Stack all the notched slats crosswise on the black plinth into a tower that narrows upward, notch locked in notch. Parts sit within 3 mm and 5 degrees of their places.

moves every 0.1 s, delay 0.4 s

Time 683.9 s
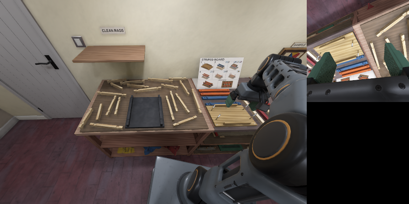C548 R600593326500600499402500521094e551537258

hold
B500500502
B500500506
B501500514
B501500522
B501500529
B501500534
R499500500 B501500541
B502500547
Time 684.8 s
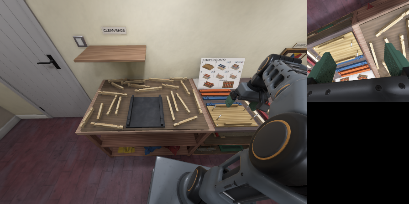C548 R600593326500600499402500521094e551537258

B502500552
B502500558
B502500563
B503500568
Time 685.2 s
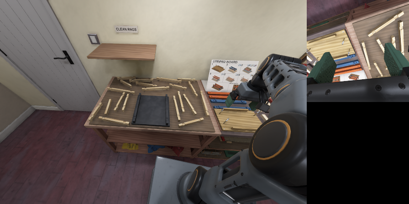C548 R600593326500600499402500521094e551537258

R500500501 B503500572
B503500576
B503500579
B503500582
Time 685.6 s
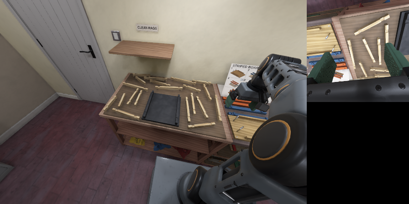C548 R600593326500600499402500521094e551537258

B503500585
B503500588
R499500500 B503500589
B503500589
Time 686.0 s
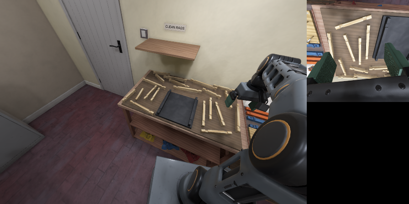C548 R600593326500600499402500521094e551537258

B503500589
B503500589
B503500588
B504500587
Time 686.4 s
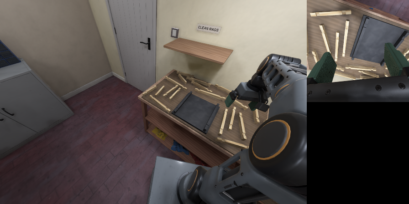C548 R600593326500600499402500521094e551537258

B504500585
B503500583
B503500578
B503500575
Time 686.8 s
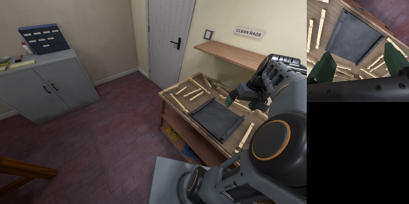C548 R600593326500600499402500521094e551537258

B503500571
B502500567
B502500562
R501500500 B502500556
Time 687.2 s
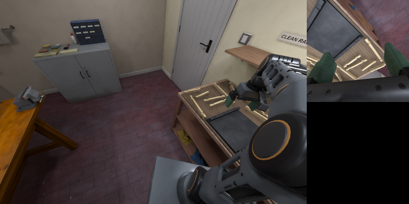C548 R600593326500600499402500521094e551537258

B502500550
B502500543
B502500538
B501500531
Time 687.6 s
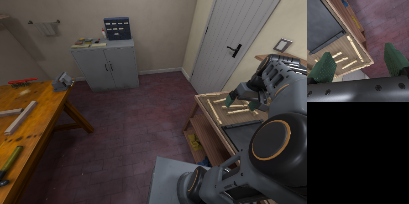C548 R600593326500600499402500521094e551537258

B501500525
R501499499 B501500518
B501500511
B501500504
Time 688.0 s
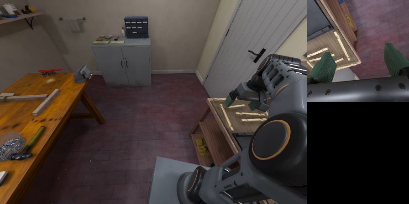C548 R600593326500600499402500521094e551537258

B509500500
B524500499
B540500500
B552500501
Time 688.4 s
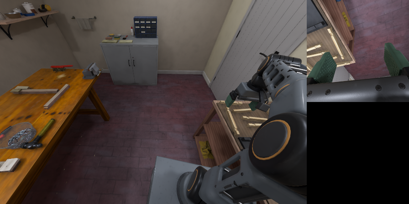C548 R600593326500600499402500521094e551537258

B558500501
B558500501
B555500501
B545500501
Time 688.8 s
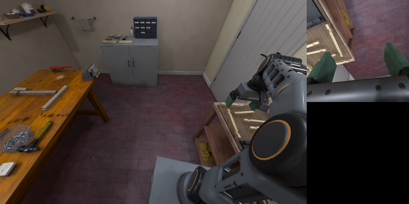C548 R600593326500600500402500521094e551537258

B532500501
R500500498 B515500501
B503500496
B497500487
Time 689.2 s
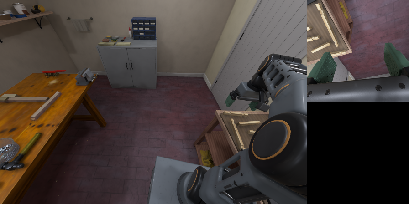C548 R600593326500600499402500521094e551537258

B496500474
B495501462
B493501451
R501499499 B492501443
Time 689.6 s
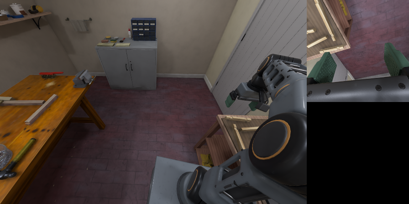C548 R600593326500600499402500521094e551537258

B491501436
B490501430
B488501424
R500500499 B488501420
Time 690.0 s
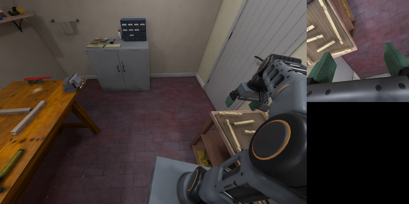C548 R600593326500600499402500521094e551537258

B488501418
B488501417
B487501418
B488501420
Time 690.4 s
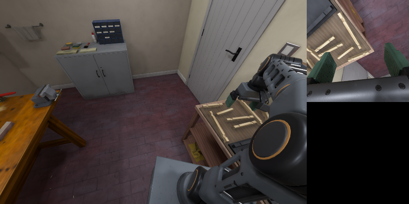C548 R600593326500600499402500521094e551537258

B489501425
B490501431
B490501437
B492501446
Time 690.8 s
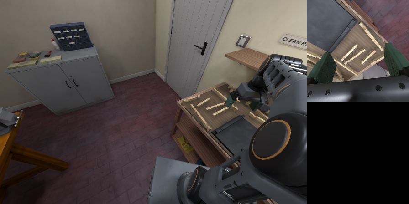C548 R600593326500600499402500521094e551537258

B494501456
B495501465
B496501475
R499500500 B498501487
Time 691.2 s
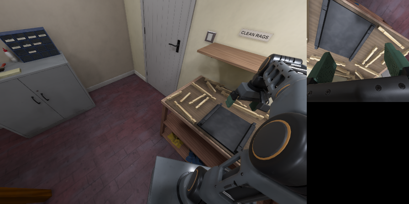C548 R600593326500600499402500521094e551537258

B501501493
B506501487
R500500501 B512500472
R501500501 B518500455
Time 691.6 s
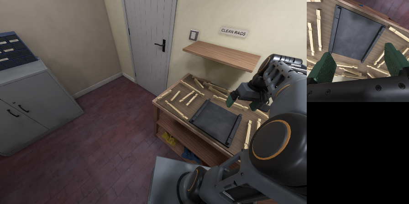C548 R600593326500600499402500521094e551537258

B523499442
B527499432
R501500500 B530498423
B532498419
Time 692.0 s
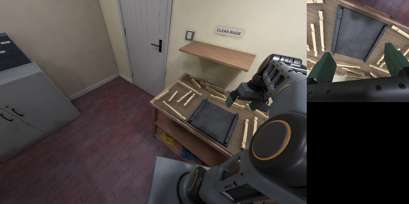C548 R600593326500600499402500521094e551537258

B533497416
B533497420
B530498425
B527498435
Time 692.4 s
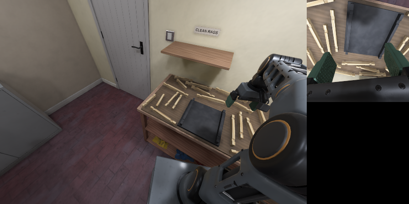C548 R600593326500600499402500521094e551537258

B522498445
B517499458
R499500500 B511499475
B505499490
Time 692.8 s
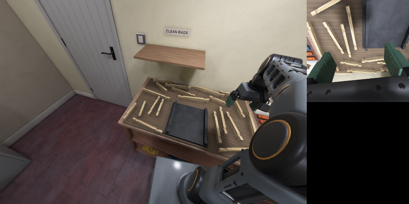C548 R600593326500600499402500521094e551537258

hold
hold
hold
hold
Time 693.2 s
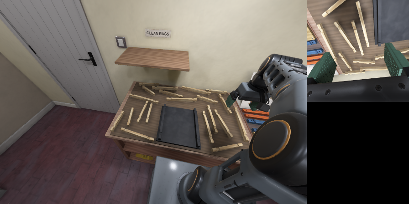C548 R600593326500600499402500521094e551537258

hold
hold
B502500500
B506500500
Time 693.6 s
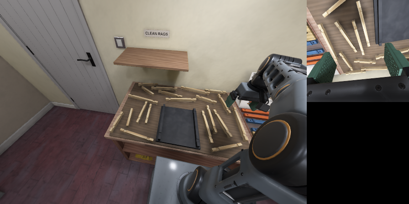C548 R600593326500600499402500521094e551537258

B509500500
hold
hold
hold
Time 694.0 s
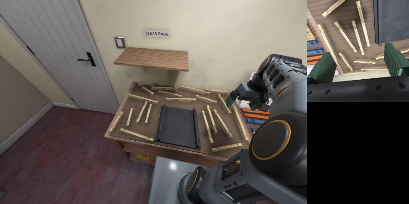C548 R600593326500600499402500521094e551537258

hold
hold
hold
R498501501500499500460
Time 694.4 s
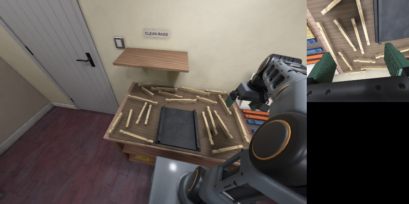C548 R600593326500600499402500521094e551537258

R491509506501497501460
R481517511503493501460
R472526516504489502500
R467530519505487503500
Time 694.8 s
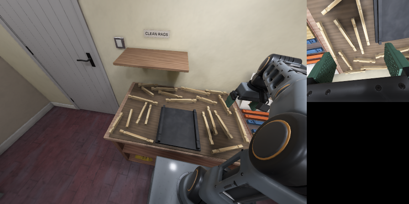C548 R600593326500600499402500521094e551537258

R463532523506486503460
R460531526506485503466
R458529528506485503500
R459527528507485504500
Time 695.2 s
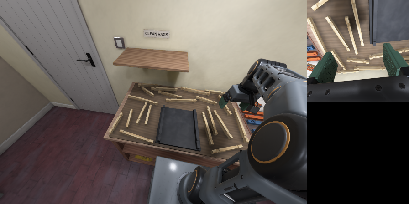C548 R593600330499600503401498511084e550537258

R459525529507485504500
R459524530507485504500
R458524531507486503500
R458524531507485503500
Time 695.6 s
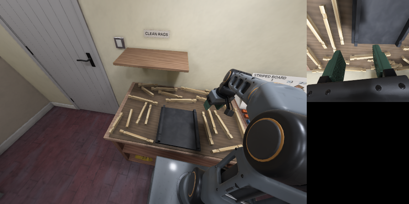C548 R577613340493599510401494490052e550537261

R457523531506485503500
R458522531506485503500
R458522531506486503500
R458522531507485502500
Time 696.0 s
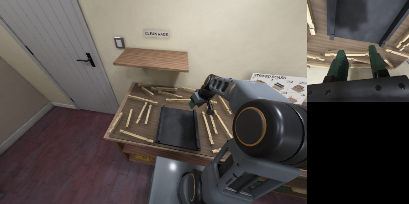C548 R560623352486598517405491469041e550539269

R458522531506485502500
R457522531506485502500
R458522531505486502500
R458522531505486502500
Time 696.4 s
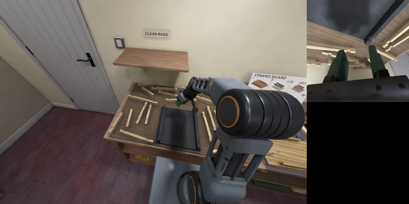C548 R543633365478595521415491449041e549543282

R458521531505485502500
R457522531504485501500
R458522531504485501500
R458522531503485501500
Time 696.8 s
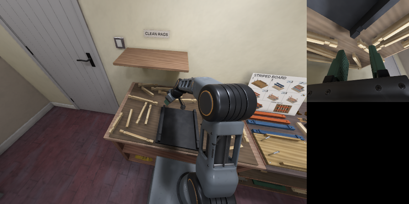C548 R525642377471593522428494431041e544550295

R460521530503486502500
R461521528502486502500
R467519524502488501500
R475515518502491501500
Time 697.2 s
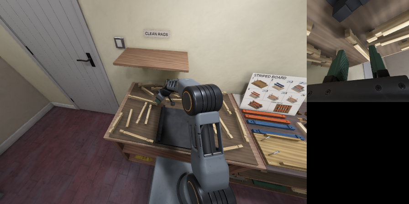C548 R508651390465592520444497417041e537562308

R486509510501495501500
R495503504
hold
hold
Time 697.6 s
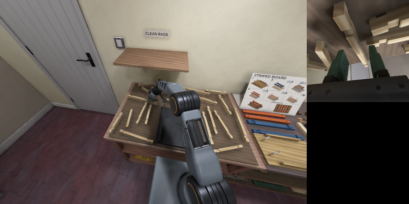C548 R492660401460591515461499408041e530580319

hold
R501500500500500500479
hold
hold
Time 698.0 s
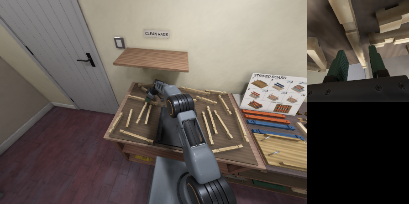C548 R488662404459590514465499406041e528585321

hold
hold
hold
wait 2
R500501501
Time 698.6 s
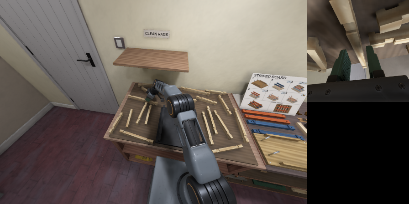C548 R488662404459590514465499406028e528585321

R500510501
R499519501
R497522502
R495518502
R496510501
